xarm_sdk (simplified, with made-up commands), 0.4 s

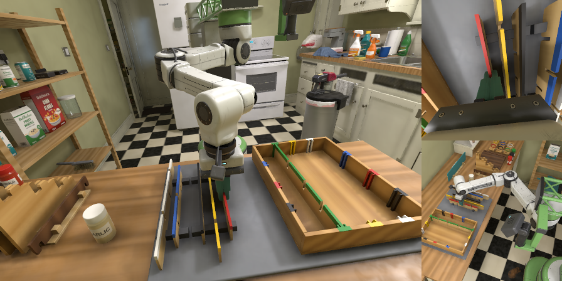R 890 -221 900, 0 0 -100, -11 -99 0, 4. Base. Camera 1243 -296 1247, -87 14 -47, 20 98 -8
arm.set_servo_cartesian([890.0, -220.8, 900.0, 180.0, 0.0, -6.2])
arm.set_gripper_position(33)
base.move(0.0, 0.0, 0.0)

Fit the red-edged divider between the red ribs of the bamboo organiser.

arm.set_servo_cartesian([889.9, -220.8, 925.7, 180.0, -0.1, -6.2])
arm.set_gripper_position(0)
